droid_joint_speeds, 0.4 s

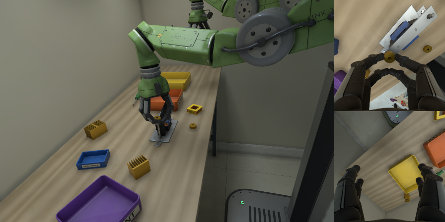R joints 36 -19 88 49 108 162 15, 408 -431 229, 0 0 -100, 55 84 0, 126, tips 18 -74 147, 18 74 147, -18 74 147, -18 -74 147. L joints -15 -28 85 38 40 -122 101, 447 106 93, -4 5 -100, -73 -69 0, 18, tips 18 17 146, 18 -17 146, -18 -6 141, -18 6 141. Torso joints 774. Base. Camera 212 621 435, 32 -81 -49, -95 -31 -11

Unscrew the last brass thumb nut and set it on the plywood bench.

[0.00, 0.00, -0.03, 0.02, 0.01, -0.01, 0.01, 0.00, 0.000, 0.000, 0.000, 0.000, 0.000, 0.000, 0.000, 0.000, 0.000, 0.000, 0.000, 0.000, 0.00, 0.01, 0.00, -0.03, 0.14, 0.01, 2.14, 0.96, -0.001, 0.044, 0.018, 0.000, -0.062, 0.026, 0.000, -0.030, 0.013, 0.000, 0.030, 0.013, 0.006, 0.000, 0.000, 0.000]
